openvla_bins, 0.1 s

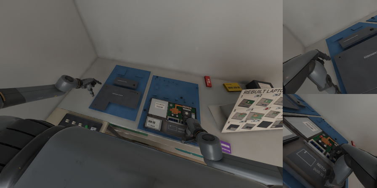R 278 211 596, 1 50 86, 19 -85 49, 17, tips 17 22 108, 26 68 108, 6 44 75, -13 40 67. L -356 -42 741, 19 55 81, -17 83 -53, 71, tips 17 13 122, 29 -104 124, 6 -44 75, -13 -40 67. Base. Head 15 57. Camera 642, 0 -55 -84

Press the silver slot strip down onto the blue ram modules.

129 126 128 128 128 128 45 128 128 128 128 129 128 128 128 128 128 128 128 128 128 128 128 128 128 187 128 128 128 128 128 128 128 128 128 128 128 128 128 128 128 128 128
